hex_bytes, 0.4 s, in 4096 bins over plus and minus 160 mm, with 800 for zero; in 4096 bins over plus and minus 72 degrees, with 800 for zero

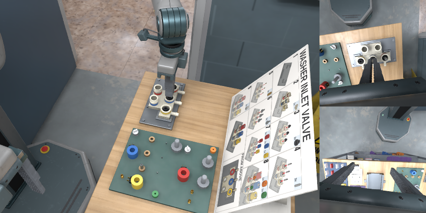R -256 538 173, 0 100 0, 36 0 93, 128. L 34 709 638, 0 100 0, 26 0 97, 7. Camera 776, 0 78 63, 100 0 0

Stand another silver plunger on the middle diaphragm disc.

8008008008008008000008027FC87B800800800F7E
